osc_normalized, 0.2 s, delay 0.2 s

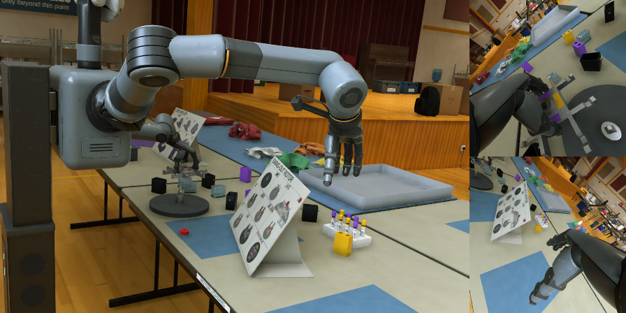R 441 -557 1182, -1 0 -100, 84 54 -1, 96, tips 17 -13 122, 29 106 123, 6 107 125, -18 107 121. L 539 396 931, 0 -1 -100, -99 -16 1, 70, tips 17 -4 124, 28 -91 125, 6 -91 125, -14 -43 56. Base. Camera -249 -1249 1425, 51 83 -23, 86 -51 8

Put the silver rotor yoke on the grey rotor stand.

[0.000, 0.000, 0.000, 0.000, 0.000, 0.000, -1.00, 0.000, 0.000, 0.000, 0.000, 0.000, 0.000, 0.000, 0.000, 0.000, 0.000, 0.000, 0.000, -0.068, -0.094, 0.022, -0.005, 0.012, -0.512, -0.16, 0.000, 0.000, 0.000, 0.000, 0.000, 0.000, 0.000, 0.000, 0.000, 0.000, 0.000, 0.000, 0.000, 0.000, 0.000]
